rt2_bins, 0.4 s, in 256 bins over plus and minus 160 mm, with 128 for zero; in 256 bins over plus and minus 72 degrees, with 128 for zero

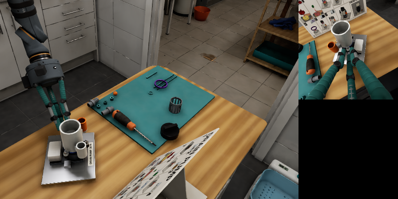R 363 365 91, 72 -21 -66, 8 -92 37, 17. Base. Camera 875 120 672, -46 60 -65, 74 67 8

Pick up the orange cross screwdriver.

0 125 129 164 128 128 128 220 128 128 128
